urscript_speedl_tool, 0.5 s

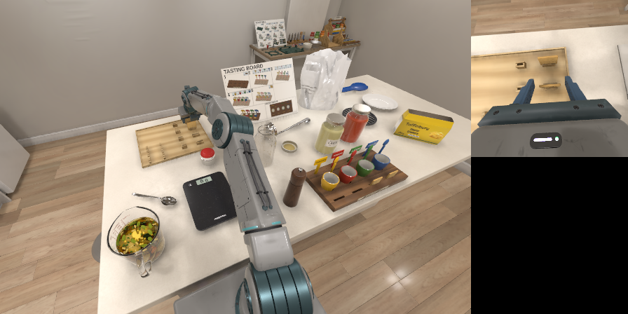R -229 574 874, -24 82 52, 91 0 42, 62. Base. Head -24 44. Camera 642, 0 69 72, 100 0 0

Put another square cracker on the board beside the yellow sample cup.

speedl(in_tool([-0.026, -0.002, 0.036, 0.00, 0.00, 0.00]), a=5)
rq_move(111)
set_base([0.000, 0.000, 0.000])
set_head([0.00, 0.00])
